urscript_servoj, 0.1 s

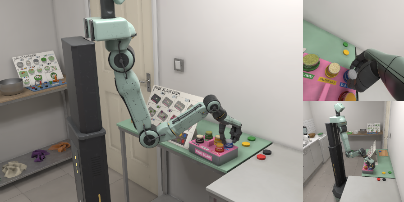R joints 24 10 113 13 -88 -18, 583 -150 97, 0 0 -100, 100 -3 0, 34, tips 19 29 148, 31 82 150, 8 82 150, -14 52 67. Torso joints 701. Base. Camera -447 -1449 891, 39 86 -33, 90 -43 -4
servoj([0.4105, 0.1722, 1.9761, 0.2256, -1.5365, -0.3148])
rq_move(180)
set_thumb([0.019, 0.029, 0.148])
set_index([0.031, 0.082, 0.150])
set_middle([0.008, 0.082, 0.150])
set_ring([-0.014, 0.052, 0.067])
set_torso([0.701])
set_base([0.000, 0.000, 0.0000])

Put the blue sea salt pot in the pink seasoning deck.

rq_move(170)
set_thumb([0.019, 0.026, 0.148])
set_index([0.031, 0.085, 0.150])
set_middle([0.008, 0.085, 0.150])
set_base([0.000, 0.000, 0.0001])
